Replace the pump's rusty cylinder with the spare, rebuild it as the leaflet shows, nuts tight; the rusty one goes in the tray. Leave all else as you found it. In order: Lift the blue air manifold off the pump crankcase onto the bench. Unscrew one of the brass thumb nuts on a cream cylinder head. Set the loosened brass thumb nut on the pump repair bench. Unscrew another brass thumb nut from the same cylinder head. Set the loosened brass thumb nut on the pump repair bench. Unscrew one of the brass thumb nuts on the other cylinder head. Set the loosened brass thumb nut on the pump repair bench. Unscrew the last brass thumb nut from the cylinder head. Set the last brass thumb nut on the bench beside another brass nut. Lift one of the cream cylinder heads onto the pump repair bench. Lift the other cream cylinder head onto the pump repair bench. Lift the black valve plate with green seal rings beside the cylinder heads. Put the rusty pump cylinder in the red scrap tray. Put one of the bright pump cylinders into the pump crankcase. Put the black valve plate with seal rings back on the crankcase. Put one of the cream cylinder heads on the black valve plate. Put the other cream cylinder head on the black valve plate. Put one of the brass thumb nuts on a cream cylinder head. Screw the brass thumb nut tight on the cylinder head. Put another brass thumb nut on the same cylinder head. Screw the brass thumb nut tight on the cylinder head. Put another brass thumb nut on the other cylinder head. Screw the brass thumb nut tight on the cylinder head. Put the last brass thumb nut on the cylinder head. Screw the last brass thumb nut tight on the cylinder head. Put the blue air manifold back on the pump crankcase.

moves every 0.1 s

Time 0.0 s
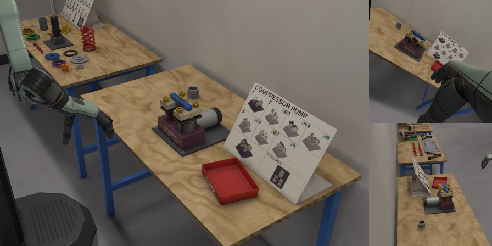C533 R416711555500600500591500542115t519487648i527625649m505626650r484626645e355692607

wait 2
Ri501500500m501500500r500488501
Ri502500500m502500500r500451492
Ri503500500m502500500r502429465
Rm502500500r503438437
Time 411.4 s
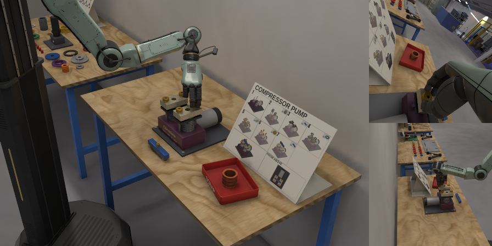C533 R508732646500600500495500400024t522533649i531576650m508576650r487552568e423683650

Rt498495499i500507500r500498506
Rt498495500r500497508
R500500500500499500500t499498500m500502500r500498508
R500500500500490500500t499500501r500499506
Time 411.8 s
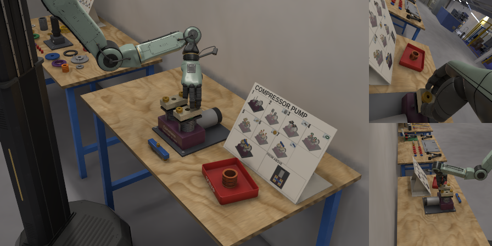C533 R508732646500600500496500400035t520528648i531583650m508582650r487549575e423683650

R500500500500477500500
R499500500500467500500r500500502
R499500500500461499500t500501500
R499500499500459499500
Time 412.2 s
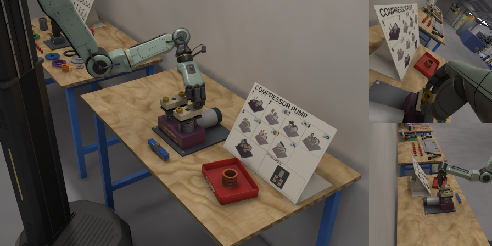C533 R508732646499600500541500409035t520529649i531583650m508583650r487549579e411689646

R500500499500461499500
R501500500501462500500
R500500500501464500500
R500500500501467499500
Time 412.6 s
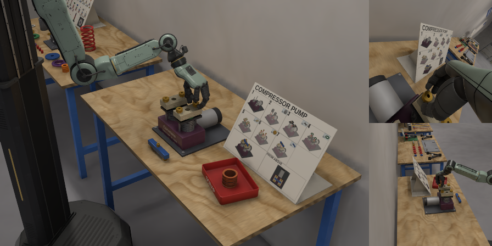C533 R508732646499600500584501446034t520529649i531583650m508583650r487549579e399693640

R500500500501468499500
R500500500500469499500
R500500500501469499500
R500500500501469500500
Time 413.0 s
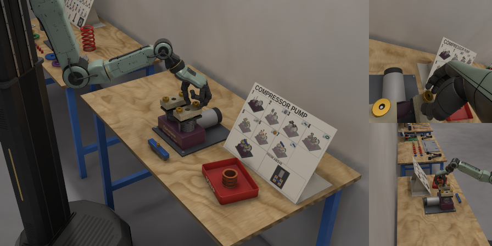C533 R508732646499600499600500491034t520529649i531583650m508583650r487549579e394694636

R500499500501470500500
R500500500501470500500
R500500500501469500500
R501500500501468500500
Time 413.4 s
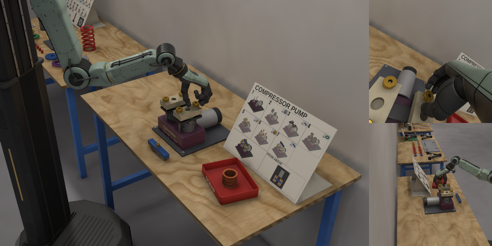C533 R507732646500600499593500537034t520529649i531583650m508583650r487549579e398694634

R501500499501467500500
R500500499500465500500
R500500500500464501500
R500500500501462501500
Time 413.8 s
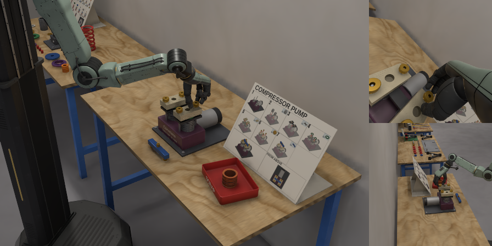C533 R508732646501600499561500579034t520529649i531583650m508583650r487549579e409690630

R501499500501459501500
R501499500500457501500
R500499500500457501500
R500500500500459502500t500504500i500497500m500497500
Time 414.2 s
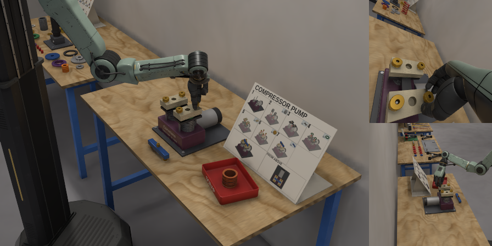C533 R508732646501600500502500600034t520529649i531583650m508583650r487549579e427682627

R500499500500463502500t500507500i500494500m500494500
R500498500500472501500t500510500i500491500m500490500
R499499500499485501500t500505500i500495500m500495500
R499499501499501501500t500499500i499495500
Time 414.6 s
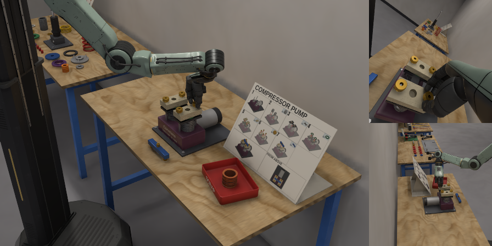C533 R508732646500600500461500592021t520535649i531575650m508576650r487549579e439674628

R499500500500518500500t500504499i499499500m500498499
R499500500500530500500t501513497i499496499m500495498r500500498
R500500500500539500500t501520494i499494497m500491496r500500496
R500500499500543500500t502521493i499492497m499490496
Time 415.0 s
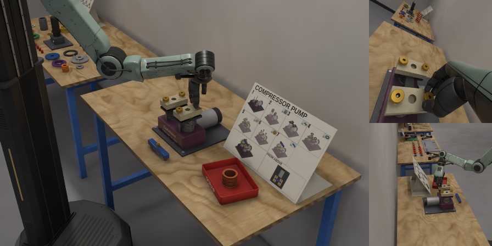C533 R508732646500600500501500600019t520537649i531574650m508576650r487549577e428681627

R500500500500543499500m499489496r500500497
R500500500500542499500i499491498m499488496r500500497
R500499500500540499500t501518495r500500497
R500500500500538499500r500500497
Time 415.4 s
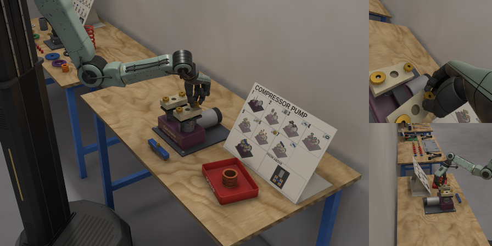C533 R508732646500600500561500580018t520538648i531574650m508576650r487549573e410690630

R500500499500536500500r500501497
R500500499500534500500
R500500499499532499500m500488495r500501497
R500500499499531500500
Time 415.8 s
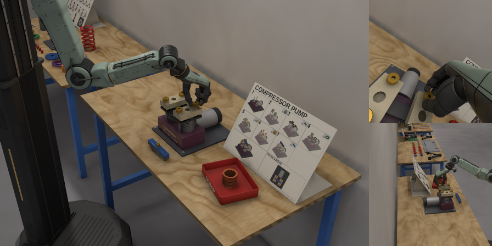C533 R508732646500600500592500538018t521538649i531574650m508576650r487550570e398694633

R500500499500531500500
R500500498499531500500t500519494r500501498
R499500498499530500500
R499500498499530500500
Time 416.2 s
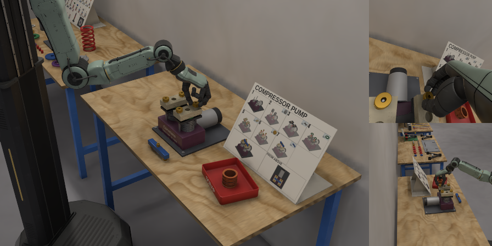C533 R508732646500600500600500492018t521538649i532574650m509576650r487551567e394694636

R499500498499531500500
R499500498500532501500
R499500498500532501500
R499500498499534501500
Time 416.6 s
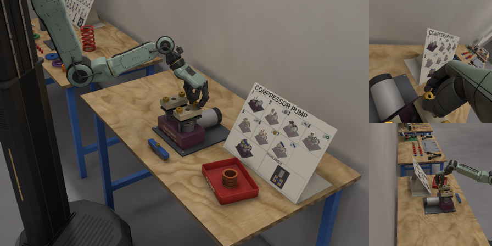C533 R508732646501600501585500447018t521537649i532574650m509576650r487551567e397694639

R499500498499537501500
R499500498500539501500
R498500498500540502500
R498500498500541502500
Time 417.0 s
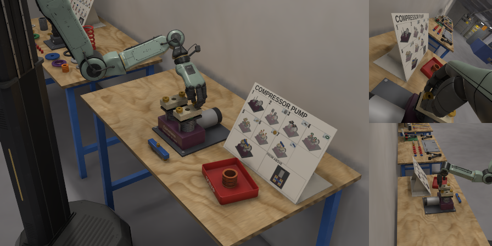C533 R508732646502600501542500409018t521537649i531573650m509576650r487551567e410690645

R498500498499538502500
R498500498499531502500t499514496i499495498m499493497
R497500498500519502500t500504499i500499499m500498499
R497500498500505502500t501500500i500501500m500501500
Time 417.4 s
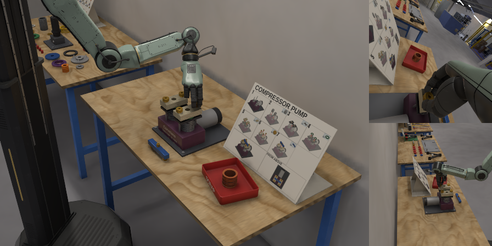C533 R508732646502600500498500400019t520536649i531573649m508575650r487551567e422684650

R497500499500488502500i500501500
R497500499500473502500t500501499i500502500m500502500
R498500499500464501500t499500499i500502500
R498501499500459501500t498498499i500504500m500504500
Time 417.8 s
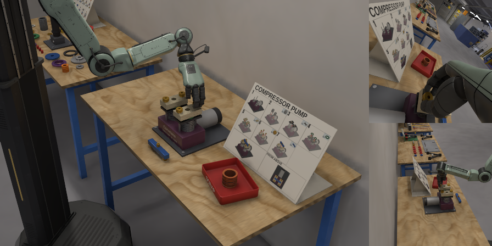C533 R508732646501600500531500405024t522533649i532575649m508577650r487551567e413688647

R498501499500459501500t497495499i500507500m500506500r500499504
R498501500500461500500t497494500r500497507
R499501501500462500500t499497500i499504500r500498509
R499501500501464500500r500499507
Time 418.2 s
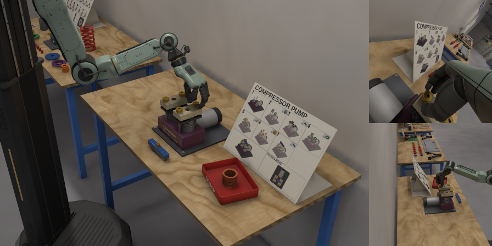C533 R508732646500600499579500439035t519528649i531582650m508583650r487548574e400693640

R499501500501467500500t500501500r500500505
R499501500500468500500r500500503
R500501500500468500500r500500502
R500501500501468500500
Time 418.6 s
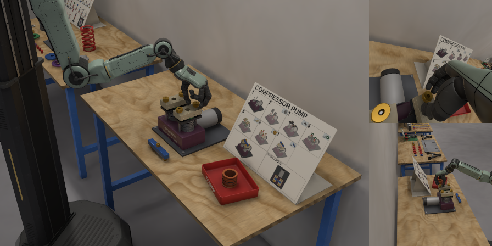C533 R508732646500600499599500484035t519529649i531582650m508583650r487548579e394694637

R500500500501469500500r500500501
R500500500500469500500
R500500500500469500500
R500501500501468501500
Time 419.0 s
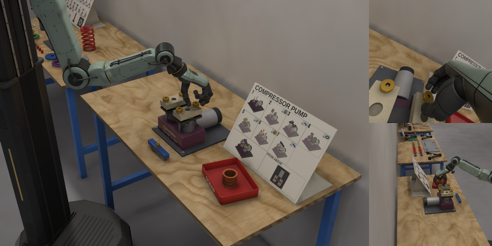C533 R508732646500600499595500530034t519529649i531582650m508583650r487548580e396694634

R500501500501467501500
R500500500501466500500
R500500500501465500500
R500500499500463501500
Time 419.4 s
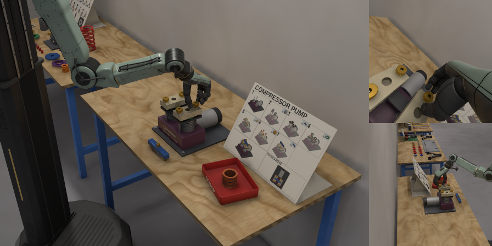C533 R508732646501600500568500573034t519529649i531582650m508583650r487548580e406691631

R500500500500460501500
R500500500500458501500
R500499500500456501500
R500499500500456501500t500501500m500499500
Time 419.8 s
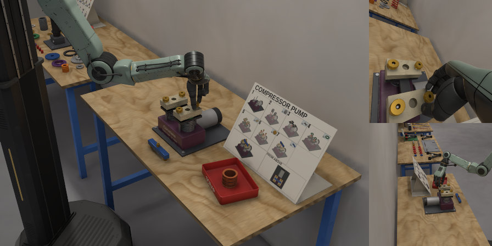C533 R508733646501600499512501599034t519529649i531582650m508583650r487548580e424684627

R500499500500460502500t500504500i500497500m500495500
R500499501500465502500t500508500i500493500m500492500
R500498501500477501500t500510500i500490500m500495500
R499499500500489501500t500504500i500496500m500494500
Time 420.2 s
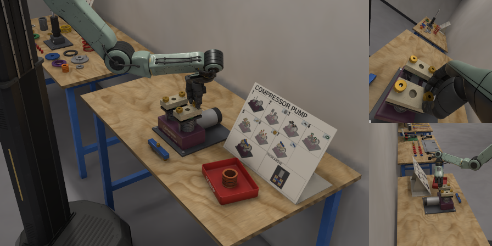C533 R508732646501600500463501593023t520535649i531576650m509577650r487548580e438675628

Rt500498500i500496500m500498500
Rt500505498i500499499m500497498r500500499
Rt501513496i499496498m499495497r500500497
Rt502520495i499494498m499492497r500500496
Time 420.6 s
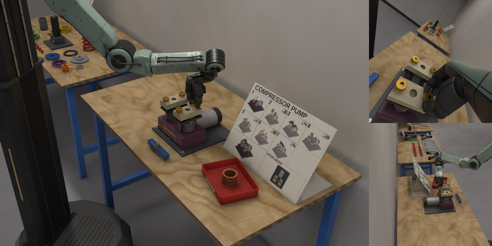C533 R508733646500600500460500592020t519535648i531574649m508576649r487548579e439674628

R500499500500501500500t502520495i499493498m499491497
R500499501500511500500t502518495r500500497
R499499501500524500500r500500497
R499499500500535499500r500500497
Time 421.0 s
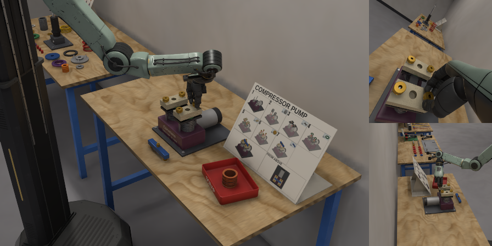C533 R508732646500600499477501597018t520537648i531573649m508575650r487549574e435677627

R499500500500541499500r500501497
R499500500500543500500r500501497
R500500500501543500500
R500500500500542499500m500491496r500501497
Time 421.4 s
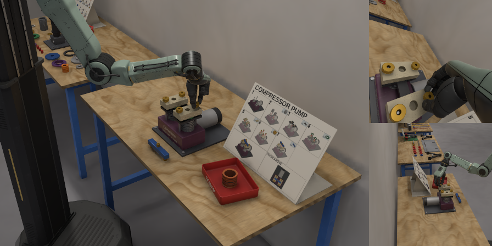C533 R508733646499600500539500592018t520538648i531573649m507575650r487549571e417687628

R500499500500540499500
R500499500500538499500
R500499500499536499500r500501498
R500499499499534499500
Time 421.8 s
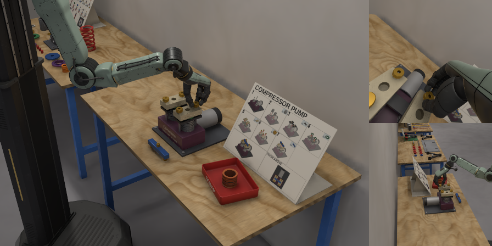C533 R508733646499600500584501555018t520538648i531574649m508576650r487550568e402693632

R500499499500532499500
R500499499500531499500
R500499499499530500500
R500499499499530500500
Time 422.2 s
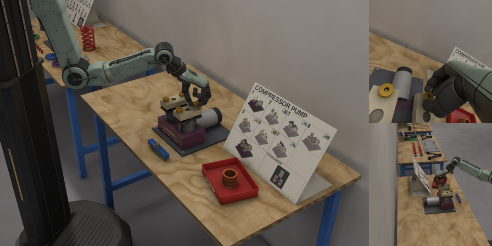C533 R508733646500600500600500510018t521538648i531574649m508576650r487551567e394694635

R500499499500531500500
R500499498500531500500
R500499498499530500500
R499499498499531500500t499517495i498492498r500501500
